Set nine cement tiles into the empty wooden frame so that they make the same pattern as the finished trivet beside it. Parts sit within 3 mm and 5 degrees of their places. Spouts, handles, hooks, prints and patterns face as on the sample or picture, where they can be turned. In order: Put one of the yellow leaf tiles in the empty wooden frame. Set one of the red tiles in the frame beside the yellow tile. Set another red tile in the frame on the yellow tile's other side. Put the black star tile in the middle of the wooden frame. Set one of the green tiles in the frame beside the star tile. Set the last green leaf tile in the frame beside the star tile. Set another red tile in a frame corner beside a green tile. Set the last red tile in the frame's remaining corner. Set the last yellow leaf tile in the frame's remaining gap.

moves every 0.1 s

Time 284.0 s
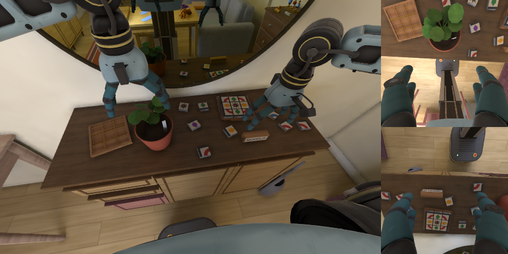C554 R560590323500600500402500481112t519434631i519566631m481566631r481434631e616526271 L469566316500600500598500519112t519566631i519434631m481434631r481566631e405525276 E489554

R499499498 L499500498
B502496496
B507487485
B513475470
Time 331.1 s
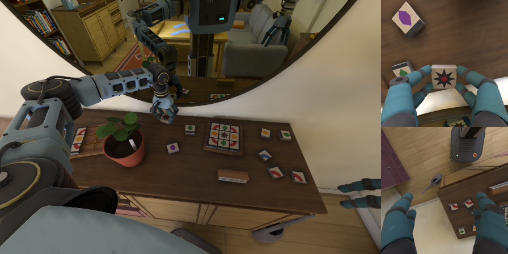C550 R603591267500600500410500544112t519434631i519566631m481566631r481434631e616527191 L470627373499600501406499535042t519528631i519470631m481470631r481529631e415561320 E526550

L440440499500490503500
L431447497500489504500
L425455494500488504500
L420467490501486505500
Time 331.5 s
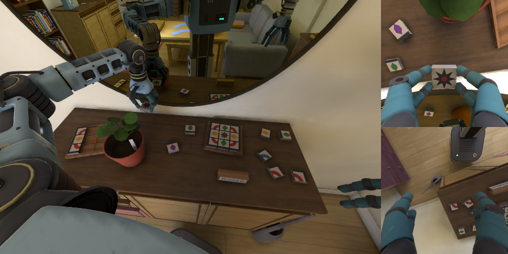C550 R603590267500600500410500544112t519434631i519566631m481566631r481434631e617527192 L449609373496600501403496524042t519528631i519470631m481470631r481529631e404555312 E526550

L417478486501485505500
L415487482502485505500
L415494478502485505500
L416502473502485505500
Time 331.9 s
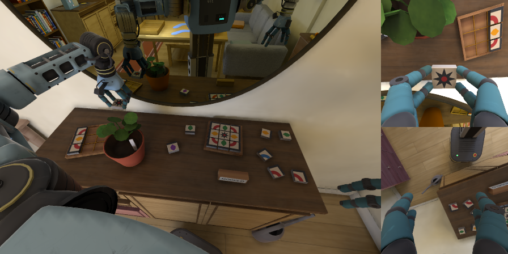C550 R603590267500600500410500544112t519434631i519566631m481566631r481434631e617527192 L422603368491600502401491508042t519528631i519470631m481470631r481529631e393553299 E526550

L418509470502485505500
L422520467502486505500e478498453
L429531467503487505500e482500456
L440544469502489505500
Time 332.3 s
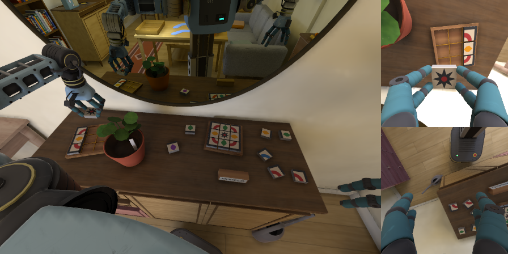C550 R603590267500600500410500544112t519434631i519566631m481566631r481434631e617527192 L396609359485599503401486492042t519528631i519470631m481470631r481529631e385552283 E526550

L453554474502491504500
L469557481501494502500
L483553488
L493542494
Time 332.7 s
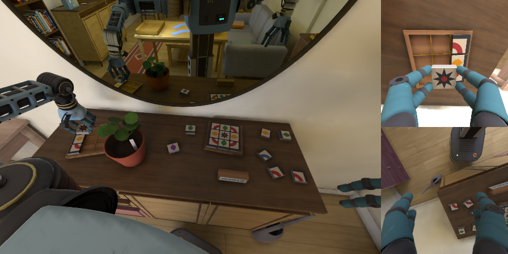C550 R603591267500600500410500544112t519434631i519566631m481566631r481434631e617527192 L384627353482598503403483483042t519528631i519470631m481470631r481529631e384552278 E526550

L498529497
L500515498
L500506498
hold
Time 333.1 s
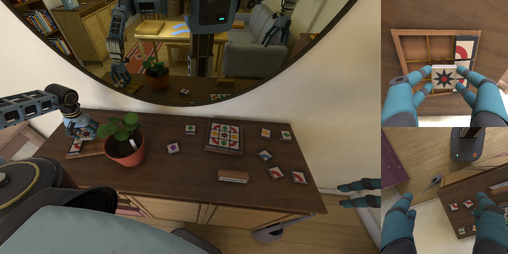C550 R603591267500600500410500544112t519434631i519566631m481566631r481434631e617527192 L383635352482598503403483483042t519528631i519470631m481470631r481529631e384552280 E526550

hold
L501499499
hold
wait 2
L502499499
